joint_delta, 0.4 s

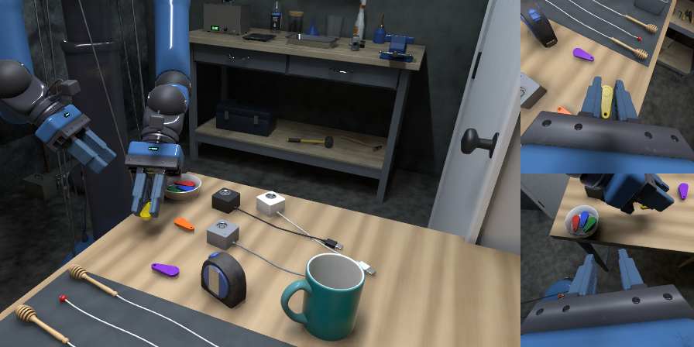R joints -2 6 115 38 -92 134, 529 -63 93, 36 63 -69, 87 -50 0, 36. L joints -18 22 85 11 -57 166, 693 -17 64, 67 -38 -64, -50 -87 0, 20. Torso joints 667. Camera 1348 -133 462, -79 42 -45, 44 90 5

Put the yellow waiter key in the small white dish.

R500500501499500500500 L555393683532393467490
